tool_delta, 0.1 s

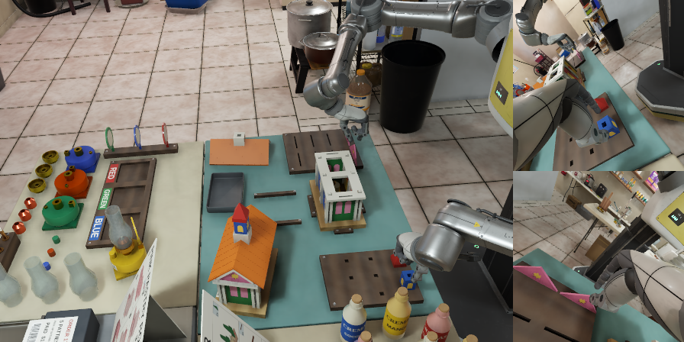R 285 912 1254, 12 99 -1, 99 -12 2, 3, tips 16 36 134, 17 64 135, 7 47 80, -11 43 71. L 337 930 716, 0 100 0, 7 0 -100, 22, tips 14 -24 134, 16 -77 135, 7 -47 80, -11 -44 71. Base. Camera 1008, -3 64 77, 100 5 0

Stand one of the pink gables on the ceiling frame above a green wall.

R502498519500502495497t501505500i501496500m500500500r500500500 L500500500500500500501t501499500i500500500m500500500r500500500 B500500500
